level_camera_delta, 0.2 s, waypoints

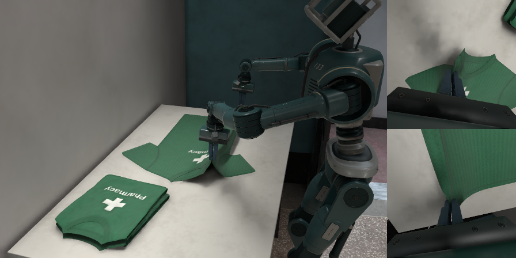R 249 750 1981, -6 100 2, -96 -6 27, 4. L 71 749 1391, -5 100 2, -96 -6 28, 4. Base. Camera 1658, 0 41 91, 100 1 0

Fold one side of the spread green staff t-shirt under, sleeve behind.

R500499500500500500497 L499499500500500501496 B500500500
